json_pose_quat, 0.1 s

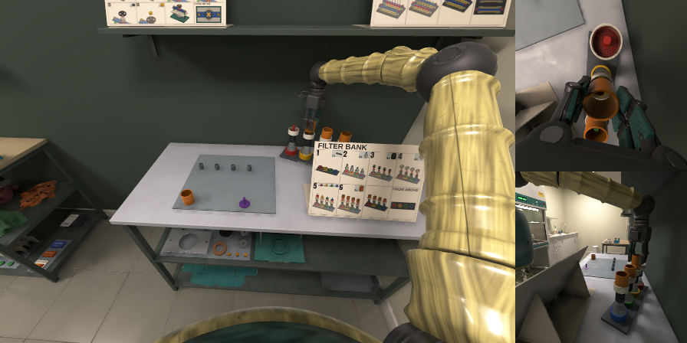R 928 -473 215, 0 0 -100, 62 -78 0, 45. Base. Head -13 40. Camera 133 -20 643, 75 -17 -64, -22 -98 0
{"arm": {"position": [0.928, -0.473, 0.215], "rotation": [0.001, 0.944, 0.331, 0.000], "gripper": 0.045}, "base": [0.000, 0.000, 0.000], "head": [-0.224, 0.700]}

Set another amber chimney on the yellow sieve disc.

{"arm": {"position": [0.927, -0.474, 0.212], "gripper": 0.038}}
